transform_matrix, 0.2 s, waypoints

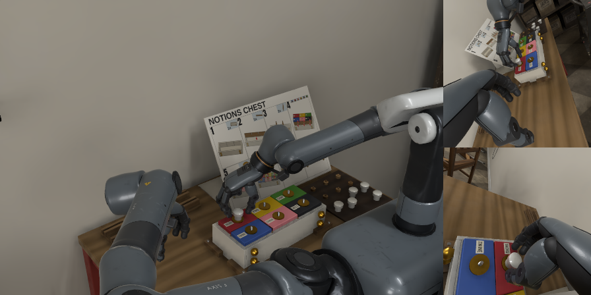R 550 3 121, 0 -1 -100, 48 88 -1, 35, tips 16 21 124, 26 72 125, 6 74 125, -13 41 62. L 438 260 209, 1 0 -100, -52 85 0, 66, tips 17 -6 124, 27 -88 125, 6 -88 125, -13 -40 67. Base. Camera -333 623 936, 73 -47 -50, -54 -84 0
right matrix: -0.875 0.484 -0.002 0.550 0.484 0.875 -0.006 0.003 -0.001 -0.006 -1.000 0.121; gripper: 0.035; thumb: 0.016 0.021 0.124; index: 0.026 0.072 0.125; middle: 0.006 0.074 0.125; ring: -0.013 0.041 0.062
left matrix: -0.853 -0.522 0.006 0.438 -0.522 0.853 0.000 0.260 -0.005 -0.003 -1.000 0.209; gripper: 0.066; thumb: 0.017 -0.006 0.124; index: 0.027 -0.088 0.125; middle: 0.006 -0.088 0.125; ring: -0.013 -0.040 0.067
base: 0.000 0.000 0.000

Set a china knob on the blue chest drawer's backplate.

right matrix: -0.879 0.476 -0.002 0.549 0.476 0.879 -0.006 -0.008 -0.001 -0.006 -1.000 0.149; gripper: 0.040; thumb: 0.017 0.019 0.123; index: 0.026 0.075 0.125; middle: 0.006 0.075 0.124; ring: -0.013 0.041 0.066
left matrix: -0.853 -0.522 0.006 0.438 -0.522 0.853 0.000 0.260 -0.005 -0.003 -1.000 0.210; index: 0.028 -0.088 0.125
